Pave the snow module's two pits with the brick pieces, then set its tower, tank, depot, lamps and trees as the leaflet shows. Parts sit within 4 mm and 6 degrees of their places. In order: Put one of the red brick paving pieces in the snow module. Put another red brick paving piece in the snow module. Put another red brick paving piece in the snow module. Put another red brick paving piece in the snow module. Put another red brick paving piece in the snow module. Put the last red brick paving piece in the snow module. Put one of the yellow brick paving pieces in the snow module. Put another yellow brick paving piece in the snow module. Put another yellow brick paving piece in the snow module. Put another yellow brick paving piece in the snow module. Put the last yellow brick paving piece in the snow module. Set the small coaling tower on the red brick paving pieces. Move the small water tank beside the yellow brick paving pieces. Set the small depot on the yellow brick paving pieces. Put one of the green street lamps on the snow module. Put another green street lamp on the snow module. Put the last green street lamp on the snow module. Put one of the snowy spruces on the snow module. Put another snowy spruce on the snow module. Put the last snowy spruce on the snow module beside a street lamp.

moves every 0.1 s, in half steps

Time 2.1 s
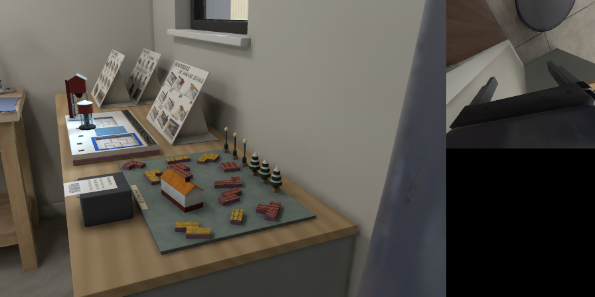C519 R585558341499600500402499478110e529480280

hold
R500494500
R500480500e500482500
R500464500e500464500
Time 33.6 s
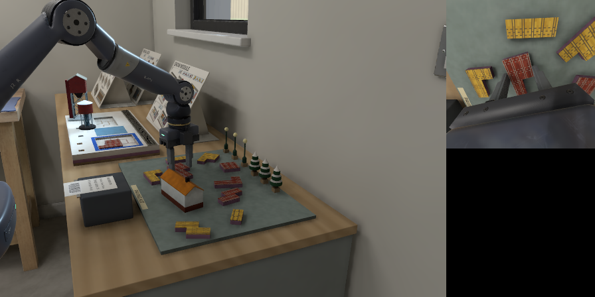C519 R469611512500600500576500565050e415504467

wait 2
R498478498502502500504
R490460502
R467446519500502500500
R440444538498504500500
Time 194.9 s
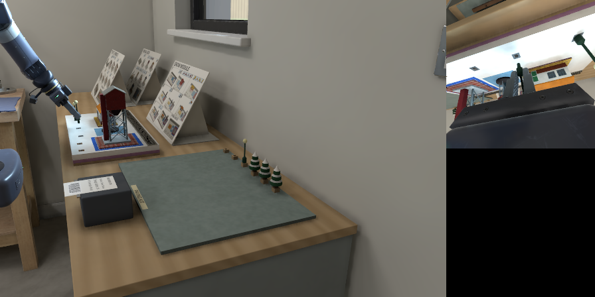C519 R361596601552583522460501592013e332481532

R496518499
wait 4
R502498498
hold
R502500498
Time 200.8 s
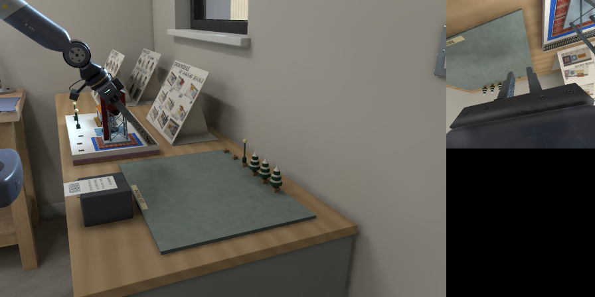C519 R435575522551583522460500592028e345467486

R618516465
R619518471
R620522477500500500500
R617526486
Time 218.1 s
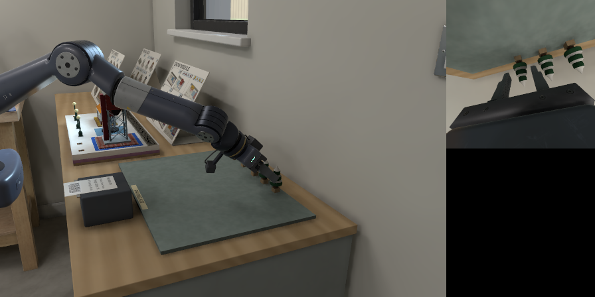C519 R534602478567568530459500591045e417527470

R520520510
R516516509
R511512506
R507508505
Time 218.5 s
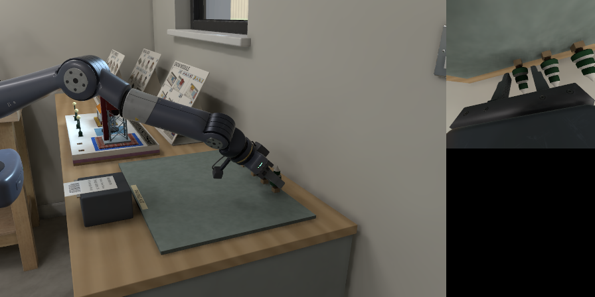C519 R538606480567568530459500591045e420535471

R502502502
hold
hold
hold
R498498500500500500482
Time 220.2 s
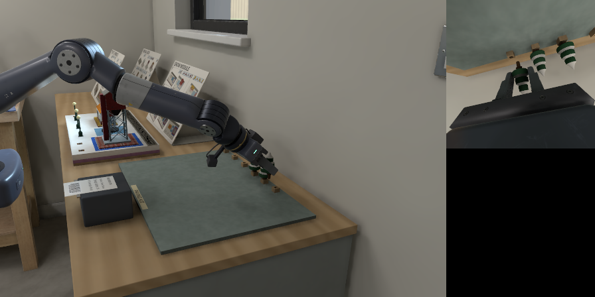C519 R531597483566568532456500590032e415522472

R388462544500472502500
R381472547500468500500
R377478550500466500500
R375482550500466502500
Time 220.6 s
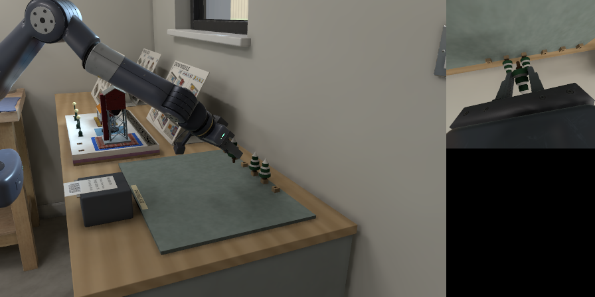C519 R507590493557568546437501578032e403501473

R375484548500466502500
R375488548500464502500
R375490548500464502500
R377492548500466500500
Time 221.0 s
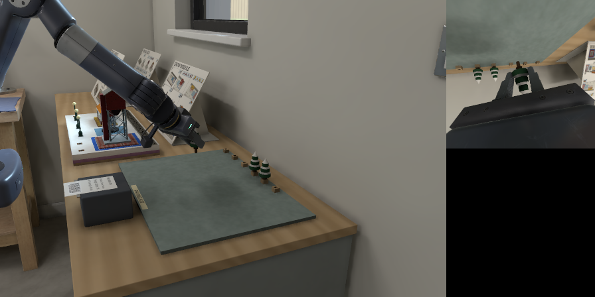C519 R479587503544569558420500560032e392489475

R377494548500466500500
R374496546500466502500
R374498546500466502500
R374500546500464502500
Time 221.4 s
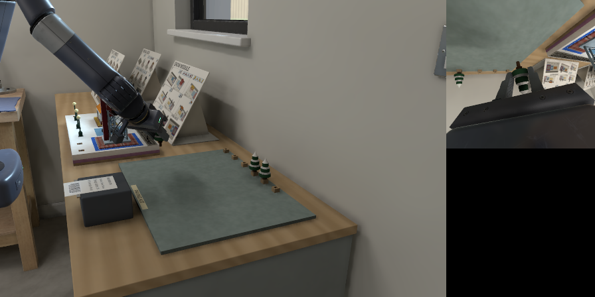C519 R452586514528569567408501538032e381480478

R376502546500464500500
R376502546500466500500
R374504546500466502500
R374508544500466502500
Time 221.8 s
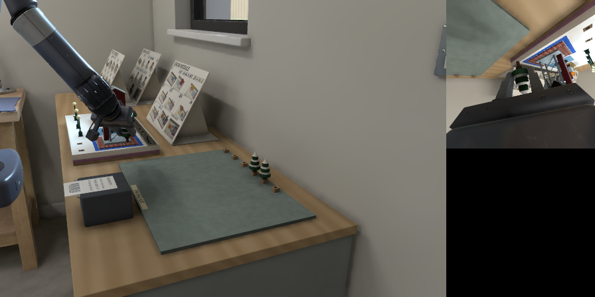C519 R425586524511569572401501514032e372475481

R376512544500466502500
R380514541500468502500
R382518541502468500500
R399524535502474500500
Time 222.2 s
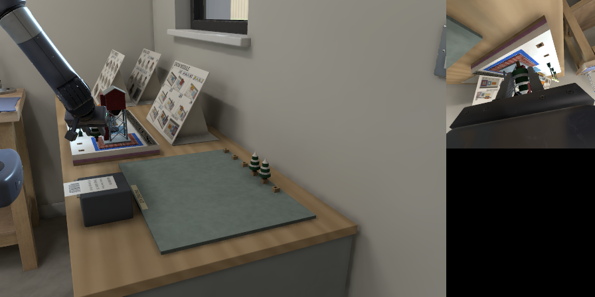C519 R398590533493569572401501490032e366473486

R420530527500480500500
R448530518500488500500
R471528510
R490516502
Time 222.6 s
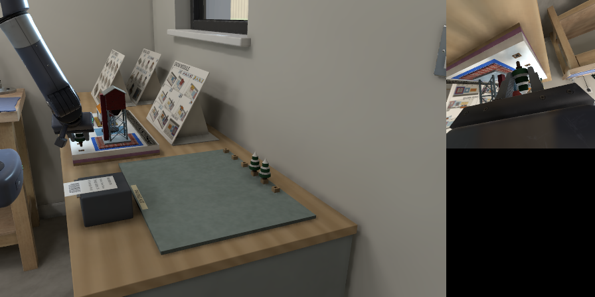C519 R386596538486569571402501480032e370475490

hold
hold
hold
hold
R500500500
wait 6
R502500498
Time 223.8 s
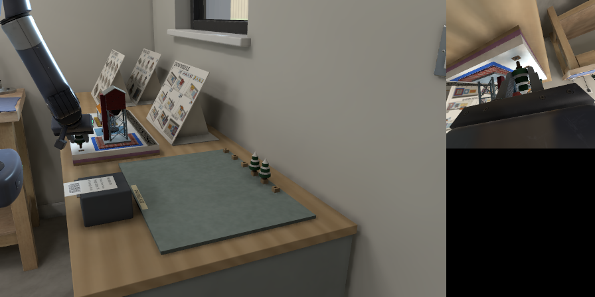C519 R386597538486569571402501480032e371475490

R504504497498500500500
R502506498
R500508498
R500508498
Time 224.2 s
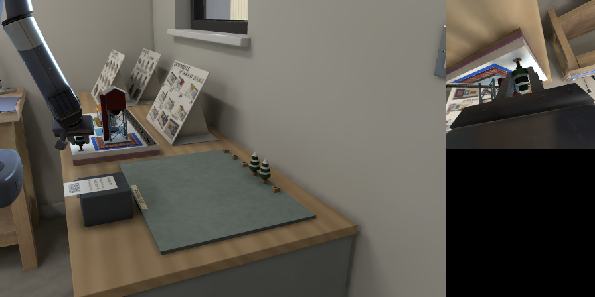C519 R386598537486569571402500480032e372476490

R500508500
R500508500
R500508500
R500508498
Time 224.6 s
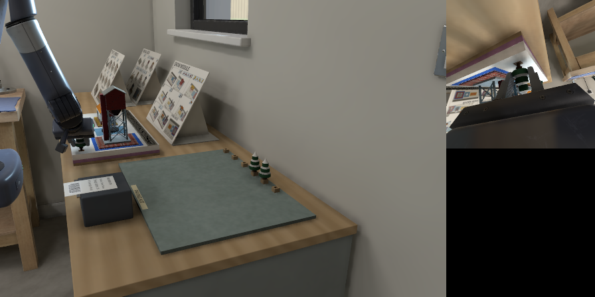C519 R386600537486569571402500480032e374477491

R500510498
R500508500
R500506500
R500504500
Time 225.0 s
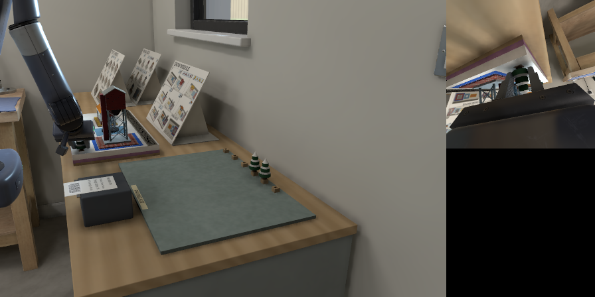C519 R386602537486569571402500480032e377478492

hold
hold
R500500498500500500512
hold
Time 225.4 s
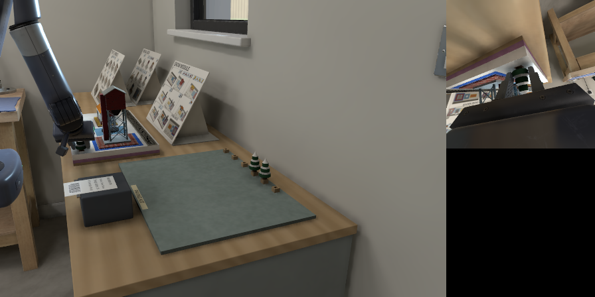C519 R386602537486569571402500480038e377478492

R500500500
R500500500
hold
hold
R501486485
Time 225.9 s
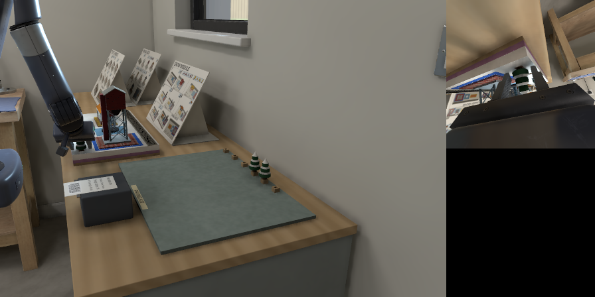C519 R386602537486569571402500480044e377479492

R507472470
R522456455500502500500
R543444447498506500500
R573448447498516500500
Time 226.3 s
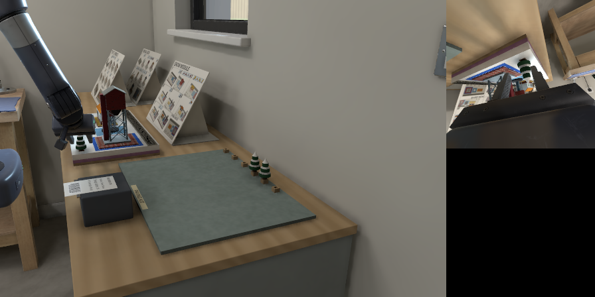C519 R391593529487569571402500482044e368473484

R603462452498528500500
R618474457496534501500
R622482458496536501500
R625486460498538500500
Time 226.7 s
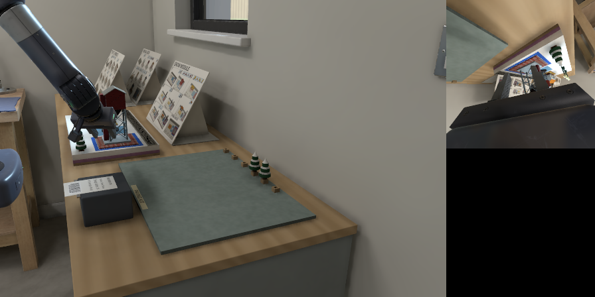C519 R412587520501571571400500502044e368473479

R625490462498538498500
R625494464496538499500
R625496464496540501500
R624498464498540500500
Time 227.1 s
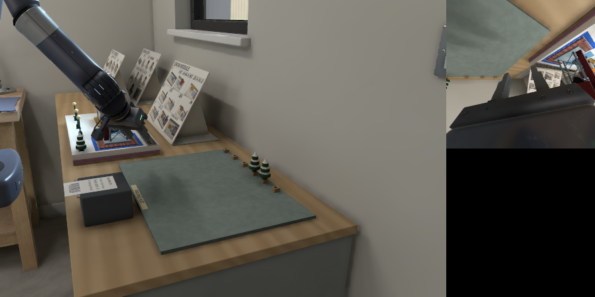C519 R443585511523573565406499534044e376477477

R624500466498540500500
R628502466498540500500
R626502466498538500500
R626506466496538501500
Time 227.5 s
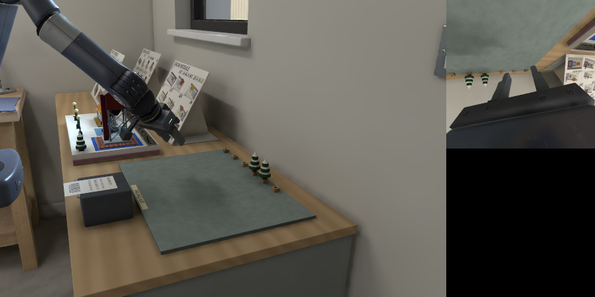C519 R467586504538574556418499557044e386484476

R626508468496540501500
R622510469498540500500
R622514469498538500500
R621520471498536500500
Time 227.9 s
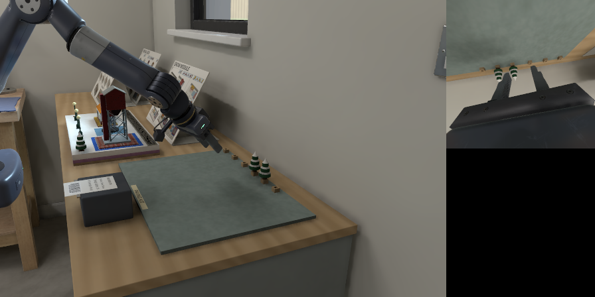C519 R498588495552576540440499580044e398495476

R617524474498534500500
R604526480498530500500
R583530488498522500500
R556528495
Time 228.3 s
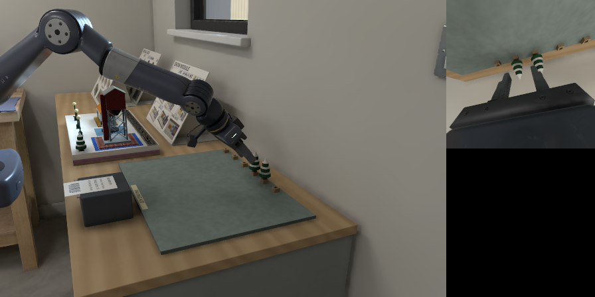C519 R521594490558577527458500591044e411511478

R533524500500504498500
R513514502
hold
hold
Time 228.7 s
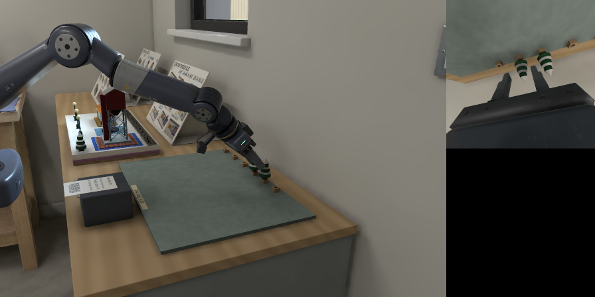C519 R525598490559577526459500591044e414517478

hold
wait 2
R496498501
hold
hold
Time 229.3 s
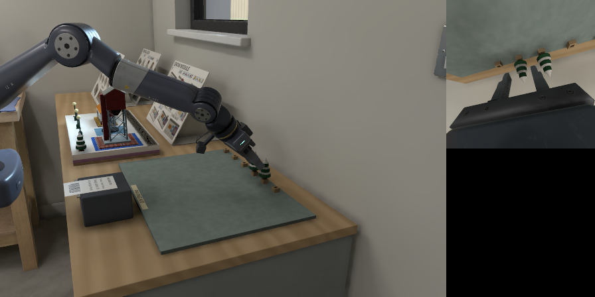C519 R525598491559577526459500591044e413517478

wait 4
R507508505
R514518508
R518528509
R520526510
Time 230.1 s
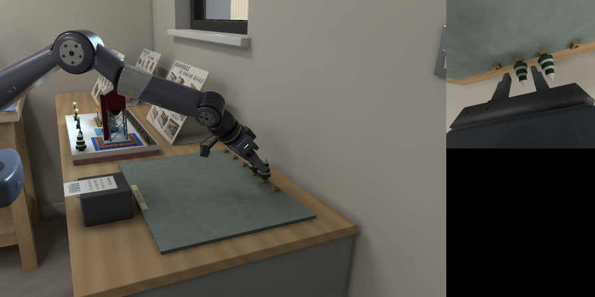C519 R528602492559577526459500591044e416522479

R518524509
R514520508
R509514504
R507508503
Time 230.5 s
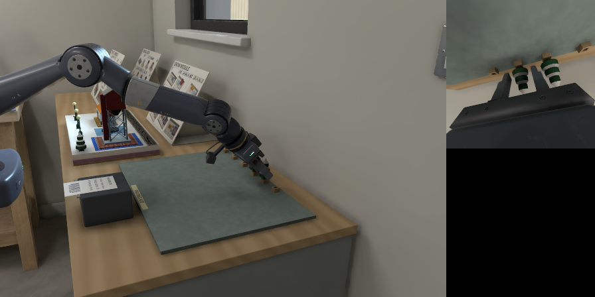C519 R532607494559577526459500591044e418529479

R502502502
hold
hold
hold
R498498500500500500482
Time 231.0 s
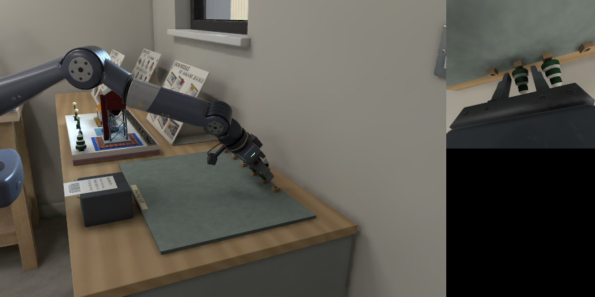C519 R532607494559577526459500591044e419530480

hold
hold
hold
hold
hold
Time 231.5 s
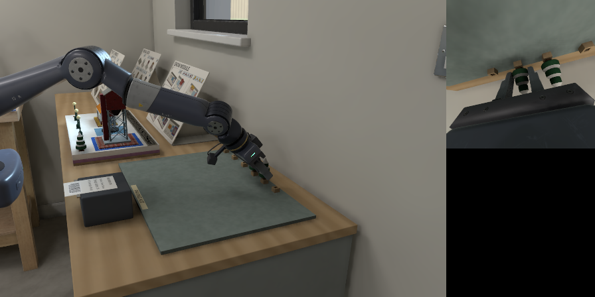C519 R532607494559577526459500591032e419530480

R498480498
R494460499
R467442498
R436436498
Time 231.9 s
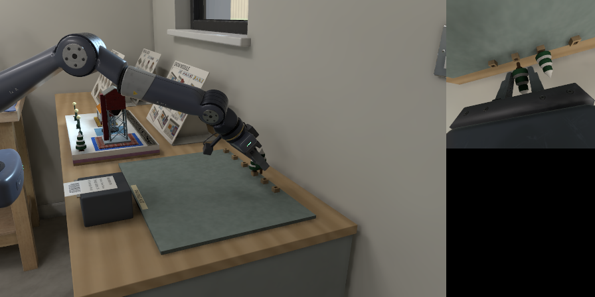C519 R528598494559576526459500591032e416522480

R412430498
R396434501
R389438507
R388442511
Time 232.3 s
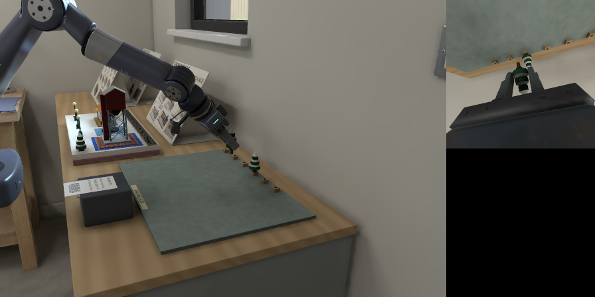C519 R505584494559576526460500592032e400497480

R387442515
R388446519
R387450526
R384452530
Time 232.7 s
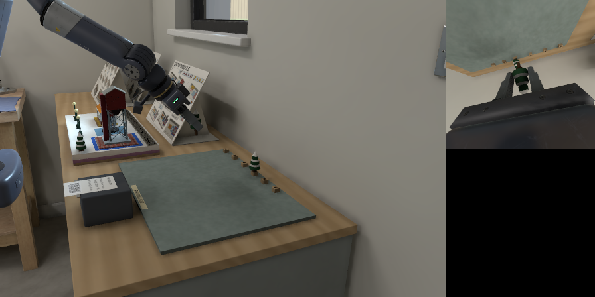C519 R481572499559576526460500592032e379479482

R384458534
R385462538
R386470544
R387476550
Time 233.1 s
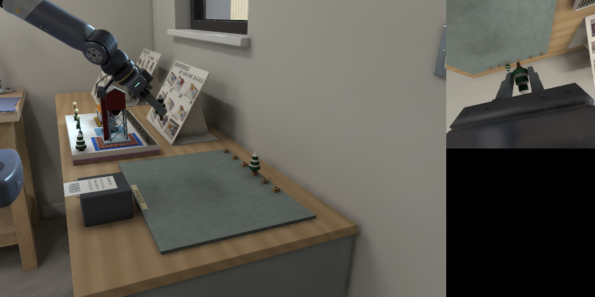C519 R456564508559576526460500592032e356469484

R388484554
R388490556
R389498560
R393506561
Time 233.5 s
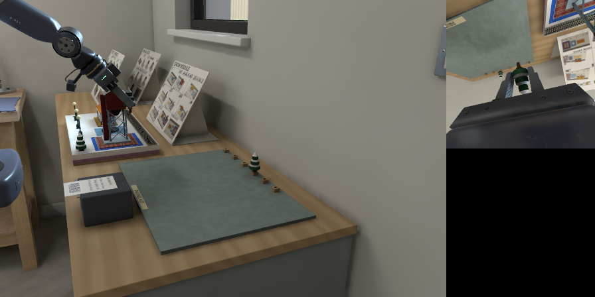C519 R431563521559576526460501591032e336466482

R403514559
R411518556
R417524554
R421530554
